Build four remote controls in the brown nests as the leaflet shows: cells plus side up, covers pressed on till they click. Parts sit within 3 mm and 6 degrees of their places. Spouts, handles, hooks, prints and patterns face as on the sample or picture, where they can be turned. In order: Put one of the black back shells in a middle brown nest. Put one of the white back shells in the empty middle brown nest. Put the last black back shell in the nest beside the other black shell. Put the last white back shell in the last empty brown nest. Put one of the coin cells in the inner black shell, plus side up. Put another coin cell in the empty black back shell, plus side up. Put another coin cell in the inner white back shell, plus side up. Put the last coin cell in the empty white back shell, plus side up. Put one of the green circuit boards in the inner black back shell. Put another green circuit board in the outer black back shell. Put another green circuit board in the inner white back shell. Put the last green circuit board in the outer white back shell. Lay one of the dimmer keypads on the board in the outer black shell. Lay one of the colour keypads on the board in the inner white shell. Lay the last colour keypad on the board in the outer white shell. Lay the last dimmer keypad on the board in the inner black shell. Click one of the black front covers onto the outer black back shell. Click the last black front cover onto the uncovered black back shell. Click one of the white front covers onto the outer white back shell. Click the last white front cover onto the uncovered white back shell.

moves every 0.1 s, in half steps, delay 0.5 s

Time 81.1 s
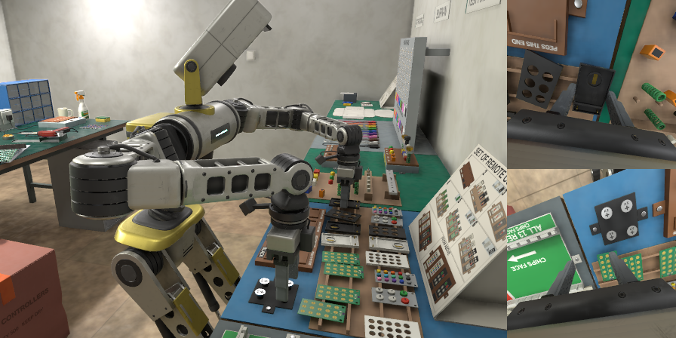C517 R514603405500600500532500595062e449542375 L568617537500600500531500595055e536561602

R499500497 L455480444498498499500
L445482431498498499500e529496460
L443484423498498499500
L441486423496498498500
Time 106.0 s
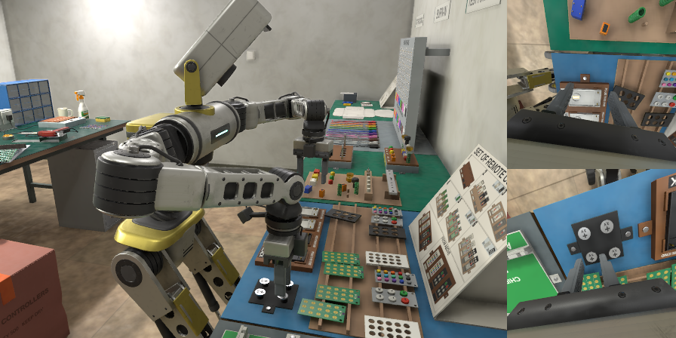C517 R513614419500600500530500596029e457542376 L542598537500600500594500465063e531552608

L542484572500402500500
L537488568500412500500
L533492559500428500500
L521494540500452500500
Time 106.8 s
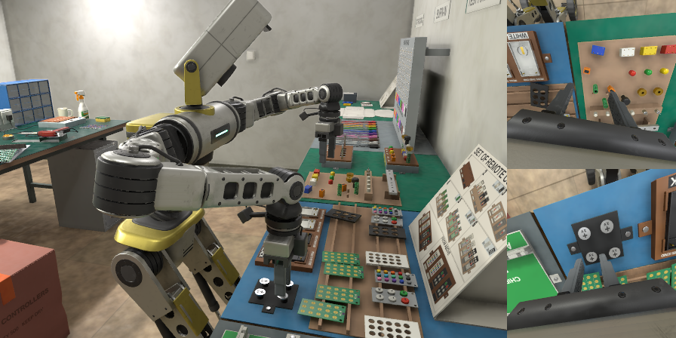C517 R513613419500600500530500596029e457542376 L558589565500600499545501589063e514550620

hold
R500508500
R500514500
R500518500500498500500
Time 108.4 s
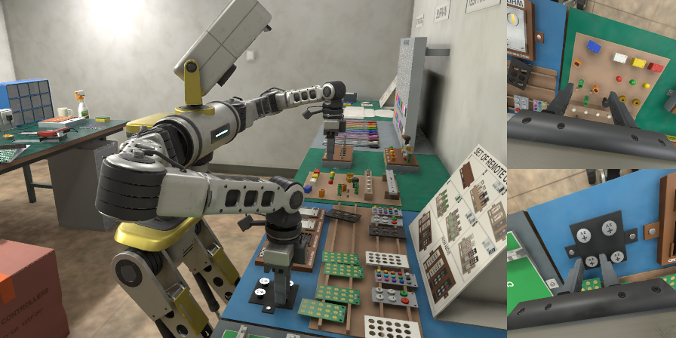C517 R513618419500600500529500596029e458543376 L561588571500600500523500597063e512550621

R500482500
R501476503
R500472509
R502474529
R502478549
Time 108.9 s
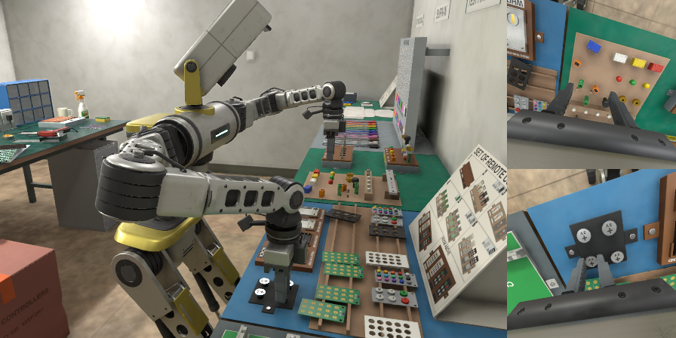C517 R513618419500600500529500596021e458543376 L561588571500600500523500597063e513550621

R505480572499498502500
R506480588e579470529
R508486598500498500500e586466537
R507490602
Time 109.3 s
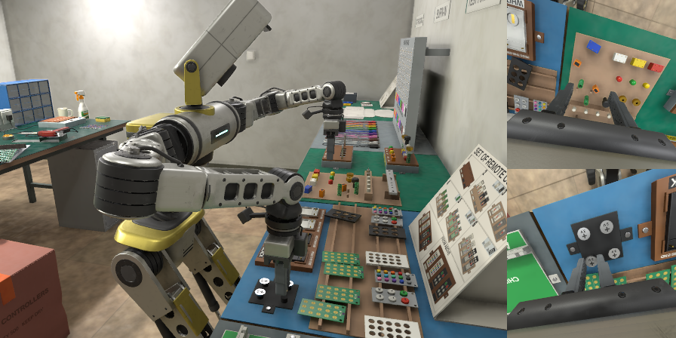C517 R513613419501600500529500596021e457542376 L561588571500600500523500597063e513550621

R506496604500498500500
R506502604
R508510604502498501500
R508516604
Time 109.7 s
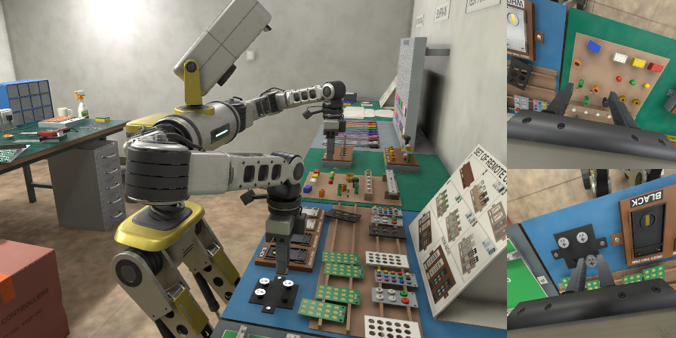C517 R514608434500600500528500596021e469537380 L561588570500600500523500597063e513550621

R507522600503498499500e575504582
R505524590501498498500
R503524565
R502520540
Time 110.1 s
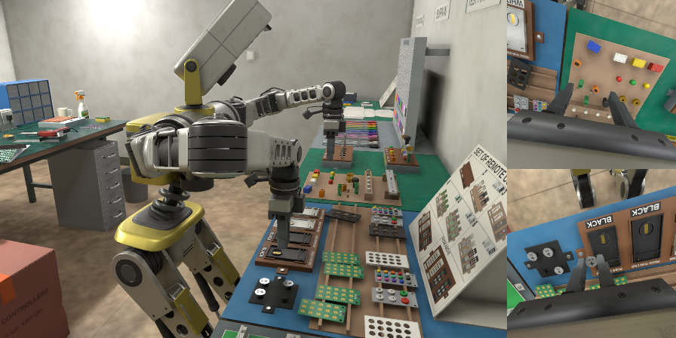C517 R515607455500600499527501596021e489533392 L561588571500600500523500597063e512550621

R502514516
R502508505
hold
hold
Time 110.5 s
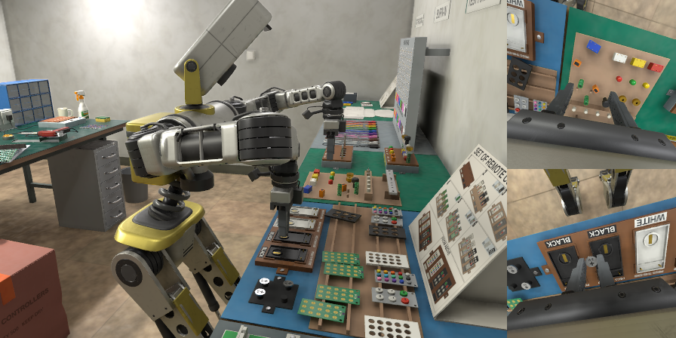C517 R517612477500600499525501597021e506534409 L561588571500600500523500597063e512550621

R501500498500498500500
hold
hold
hold
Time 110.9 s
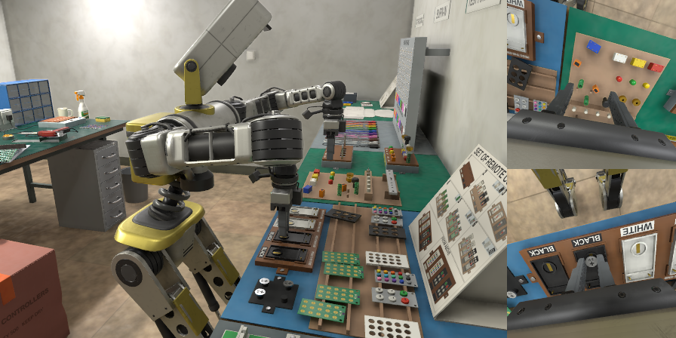C517 R517615482500600500525500597021e509537415 L561588571500600500523500597063e512550621

R497506501
R497510501
R500508500
R500504500500502500506
hold
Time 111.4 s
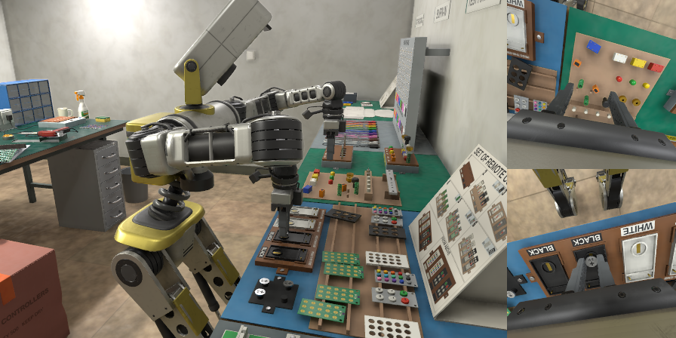C517 R517615482500600500524500597021e509537414 L561588571500600500523500597063e512550621

R500500500
R500496500
R500492500
hold
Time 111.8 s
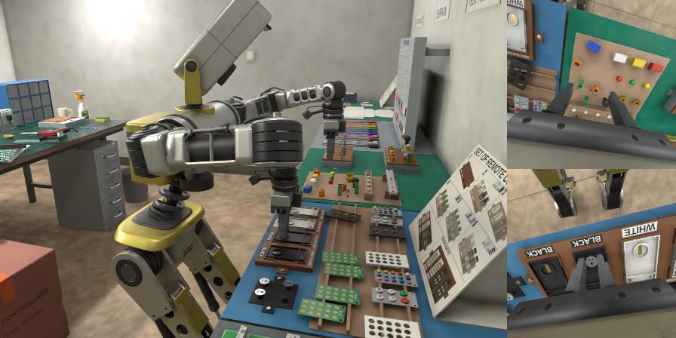C517 R517617482500600500525500597025e509537415 L561588571500600500523500597063e512550621

hold
R500500500500500500487
hold
hold
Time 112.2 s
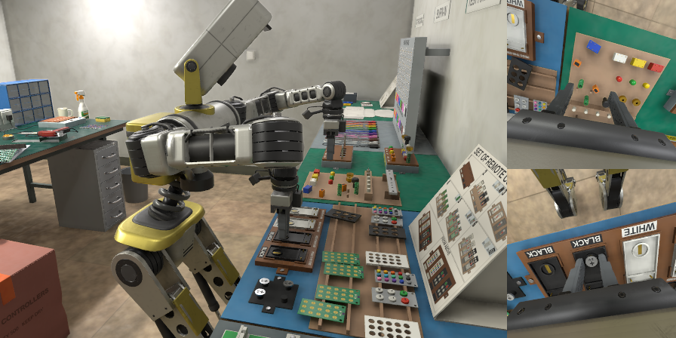C517 R517616482500600500525500597027e509537415 L561588571500600500523500597063e512550621

hold
hold
R500504500
R500508500
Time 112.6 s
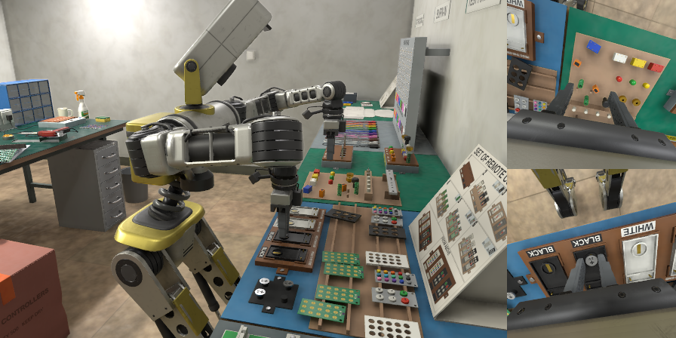C517 R517616482500600500525500597014e509537414 L561588571500600500523500597063e512550621

R500512500
R500516500
R500518500
R500520500
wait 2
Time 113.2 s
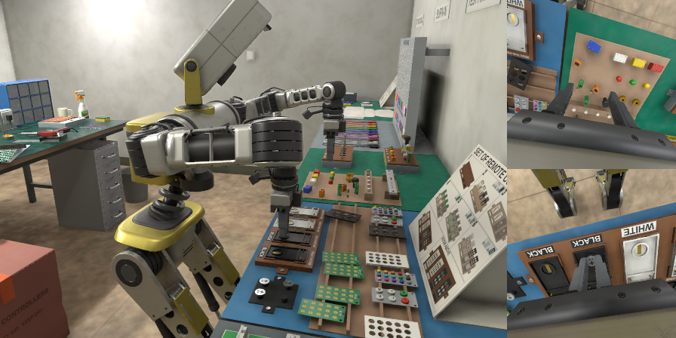C517 R517616482500600500525500597014e509537415 L561588571500600500523500597063e512550621

R500510500
R501500498
R500488496
R497476492500498500516
R492472474
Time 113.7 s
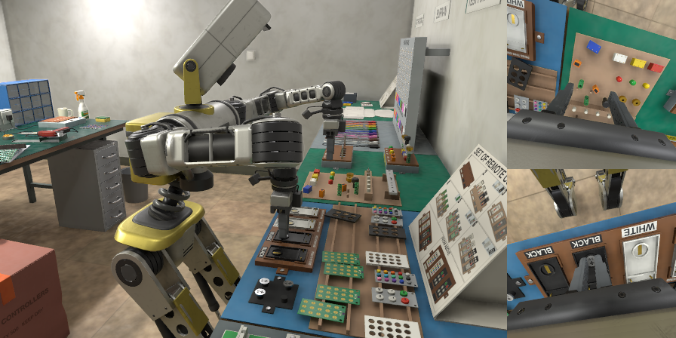C517 R517617482500600500525500597014e509538415 L561588571500600500523500597063e512550621

R488476453
R482480428
R477484410500498500500e431484420
R475492401
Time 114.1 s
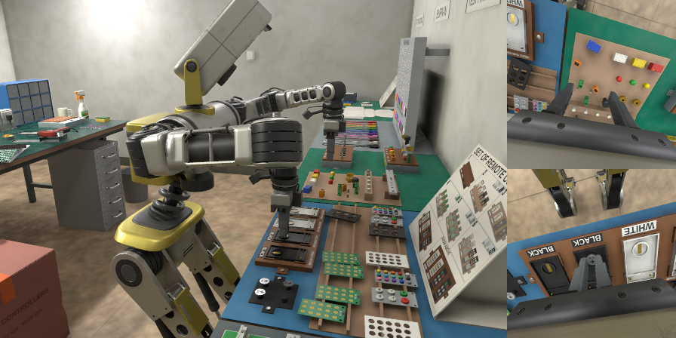C517 R517615482500600500525500597015e509537414 L561588571500600500523500597063e512550621

R474500398500498500500
R472508393
R473514391499498502500
R474518398499498502500
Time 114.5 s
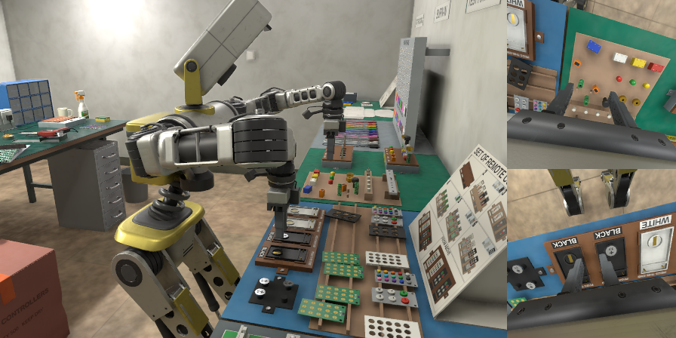C517 R514610470500600500524500597030e502534405 L561588571500600500523500597063e512550621

R478518413e402520460
R484512442498498499500
R494506471
R499502488
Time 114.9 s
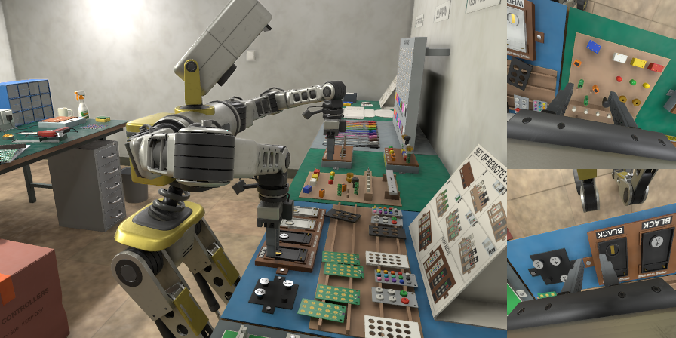C517 R508610448500600501523499597030e482535386 L561588571500600500523500597063e512550621

hold
hold
hold
R500508500
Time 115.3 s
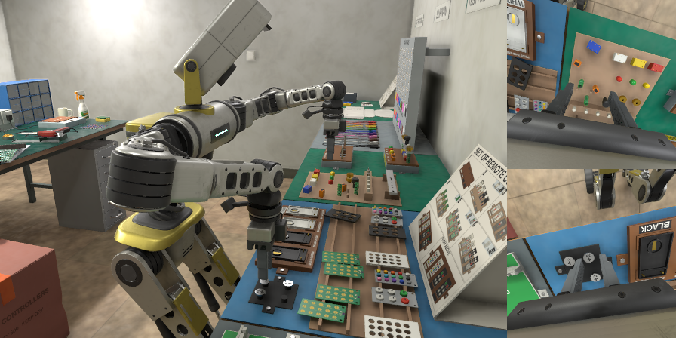C517 R504613432500600501521499598030e461540377 L561588570500600500523500597063e512550621

R500514500500502500500
R499518502
R499518502
R500512500
R500506500
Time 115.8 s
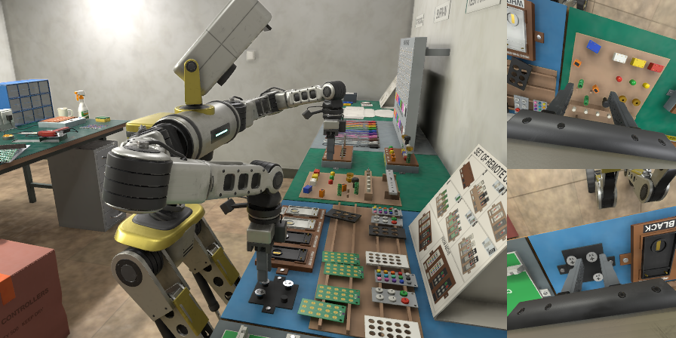C517 R504614431500600500521500598030e460540377 L561588571500600500523500597063e512550621

hold
R500502500
R500500500500500500490
R500500500
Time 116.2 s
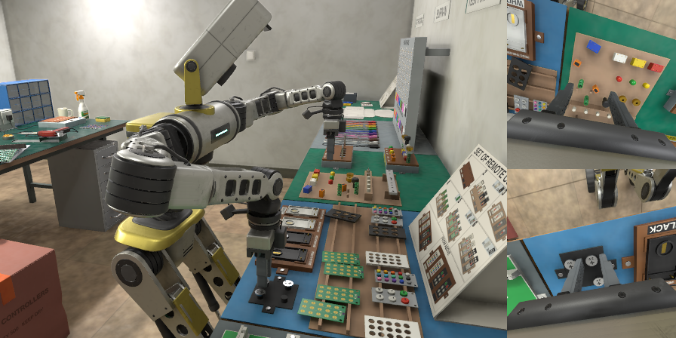C517 R504617431500600500522500598030e461542377 L561588571500600500523500597063e512550621

hold
hold
hold
R500492500
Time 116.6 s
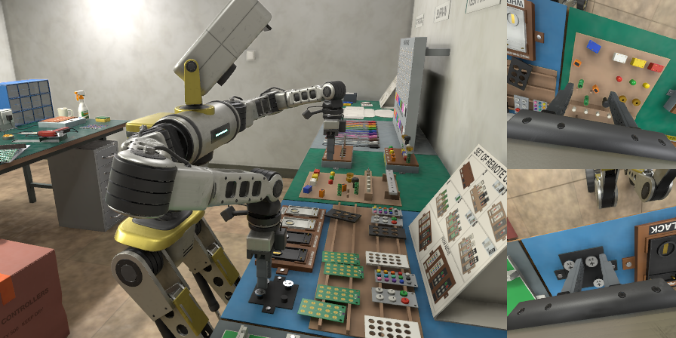C517 R504618431500600500522500598030e461542377 L561588571500600500523500597063e512550621

R500482500
R501474503
R502472510
R507476527
R513480548500502500500e556474521
R520488573
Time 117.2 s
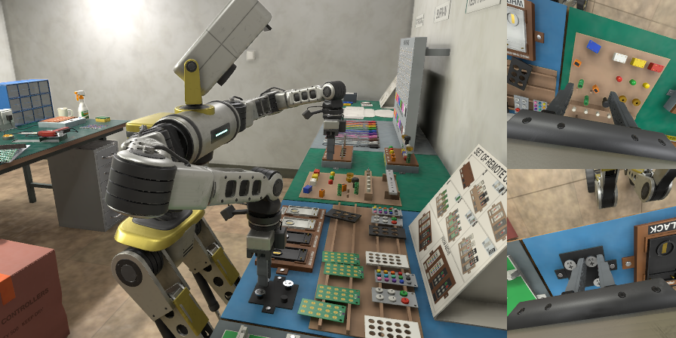C517 R504617431500600500522500598021e461542377 L561588571500600500523500597063e512550621

R525494590499502502500
R525508595501502503500
R524518588502502501500
R517520565501502498500e569504551
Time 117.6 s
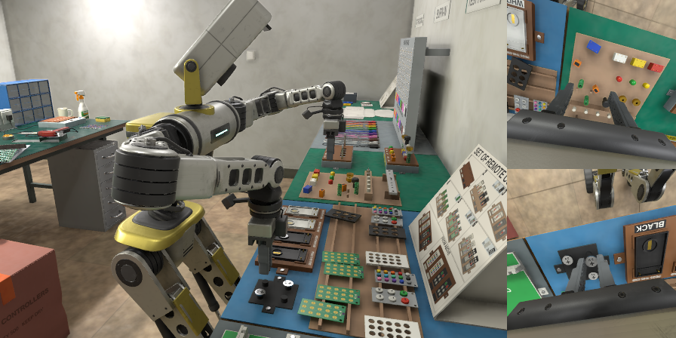C517 R505611435500600500522500597021e463540378 L561588570500600500523500597063e512550621

R510518540501502498500e542502534
R505514518
R500510504
hold
